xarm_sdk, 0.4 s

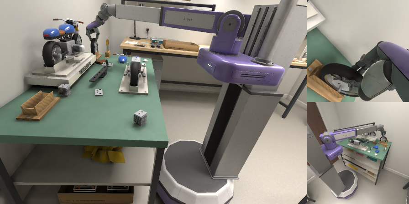R 815 -454 999, 0 -26 -97, 100 -1 0, 19, tips 15 31 122, 23 64 123, 6 65 123, -8 28 66, -16 31 57. Base. Camera 484 810 1201, -11 -87 -48, -99 7 11
arm.set_servo_cartesian([815.0, -454.5, 999.2, 179.7, 15.2, 89.2])
arm.set_gripper_position(170)
arm.move_thumb(14.7, 30.9, 121.6)
arm.move_index(23.4, 64.4, 123.1)
arm.move_middle(6.0, 64.7, 122.6)
arm.move_ring(-8.0, 28.0, 65.8)
arm.move_little(-16.4, 31.0, 56.9)
base.move(0.0, 0.0, 0.0)

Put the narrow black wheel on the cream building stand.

arm.set_servo_cartesian([815.0, -453.8, 1044.0, 179.8, 15.2, 89.2])
arm.set_gripper_position(37)
arm.move_thumb(17.4, 51.4, 113.5)
arm.move_index(21.7, 51.7, 120.1)
arm.move_middle(5.5, 54.6, 118.6)
arm.move_ring(-8.0, 29.0, 63.8)
arm.move_little(-16.5, 30.3, 58.1)
base.move(0.0, -0.2, 0.0)
